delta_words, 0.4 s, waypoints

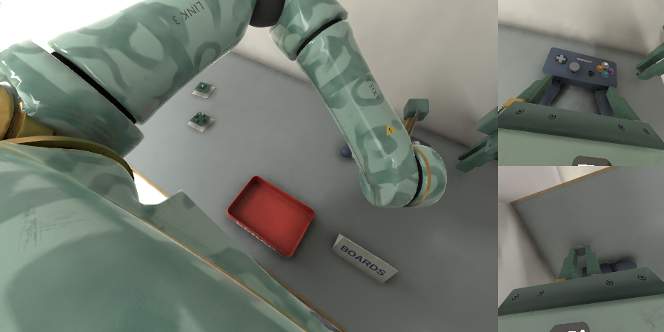R 443 358 233, 0 100 0, -61 0 -79, 16. L 289 357 260, 49 60 63, 79 0 -61, 103. Base. Head 42 58. Camera 400, 0 85 53, 100 0 0

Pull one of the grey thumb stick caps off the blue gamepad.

R right 1 down 23 away 1 tipaway 0 close 16 L left 1 down 14 away 1 tipnear 2 tipleft 1 open 1 E500500
